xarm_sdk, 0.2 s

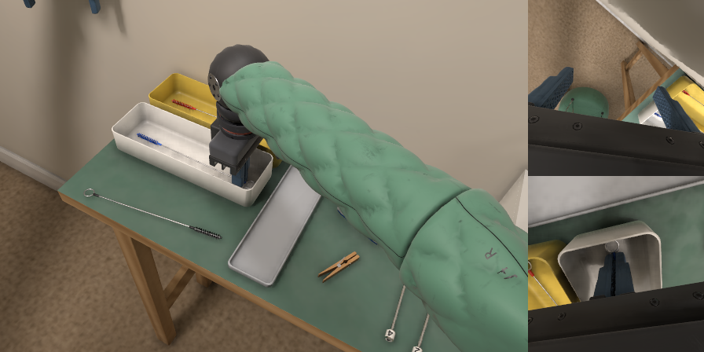R 627 -509 16, 0 0 -100, -92 39 0, 2. L 868 -157 172, 0 0 -100, 0 -100 0, 110. Camera 159 -558 587, 64 1 -77, 8 -100 5
right.set_servo_cartesian([626.9, -508.9, 16.1, 179.9, 0.1, -112.8])
right.set_gripper_position(19)
left.set_servo_cartesian([867.6, -157.5, 172.0, -179.9, 0.1, 0.0])
left.set_gripper_position(850)

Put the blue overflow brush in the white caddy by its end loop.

right.set_servo_cartesian([626.9, -508.8, 16.2, 179.8, 0.1, -112.8])
right.set_gripper_position(283)
left.set_servo_cartesian([867.7, -157.4, 172.0, -179.9, 0.0, 0.0])
